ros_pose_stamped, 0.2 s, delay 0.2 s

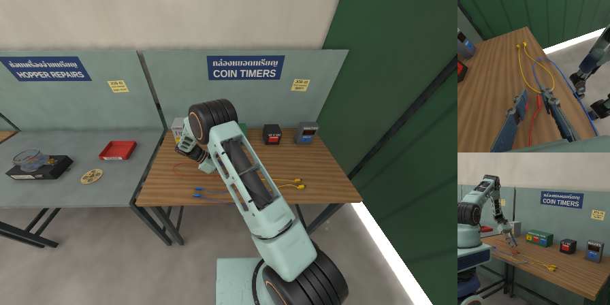R 474 101 78, -8 -76 -64, -99 11 0, 33. Base. Camera 1 133 706, 71 -1 -70, -2 -100 0
pose: {position: {x: 0.4744, y: 0.1011, z: 0.0777}, orientation: {x: 0.605, y: -0.674, z: 0.284, w: 0.315}}
gripper: {position: 0.0334}
base: {forward: 0.0000, left: 0.0000, turn_left: 0.000}

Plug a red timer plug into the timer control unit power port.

pose: {position: {x: 0.4700, y: 0.0970, z: 0.0253}, orientation: {x: 0.606, y: -0.673, z: 0.283, w: 0.316}}
gripper: {position: 0.0305}
